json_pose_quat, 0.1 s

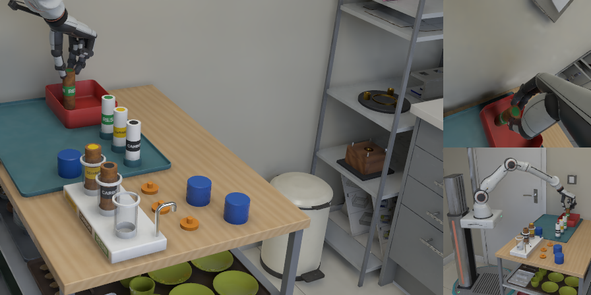R 773 303 131, 0 0 -100, 95 31 0, 29, tips 21 41 176, 34 90 178, 9 91 177, -14 61 80, -31 59 72. Base. Camera -385 -1318 915, 67 58 -46, 68 -73 8
{"arm": {"position": [0.773, 0.303, 0.131], "rotation": [0.002, 0.588, 0.809, 0.001], "gripper": 0.029, "thumb": [0.021, 0.041, 0.176], "index": [0.034, 0.090, 0.178], "middle": [0.009, 0.091, 0.177], "ring": [-0.014, 0.061, 0.080], "little": [-0.031, 0.059, 0.072]}, "base": [0.000, 0.000, 0.000]}

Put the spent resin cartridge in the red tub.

{"arm": {"position": [0.773, 0.302, 0.131], "gripper": 0.014, "thumb": [0.022, 0.050, 0.174], "index": [0.033, 0.085, 0.177], "middle": [0.009, 0.086, 0.176], "little": [-0.030, 0.059, 0.073]}}
